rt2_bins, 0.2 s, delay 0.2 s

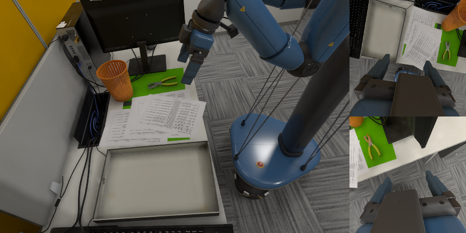R 419 -265 934, 53 0 -85, 0 -100 0, 94. L 480 257 1089, 41 8 -91, 18 -98 0, 94. Base. Camera 422 722 1436, 15 -63 -76, -99 -10 -11

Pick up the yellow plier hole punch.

0 128 128 128 128 128 128 0 128 128 128 128 128 128 0 123 100 126
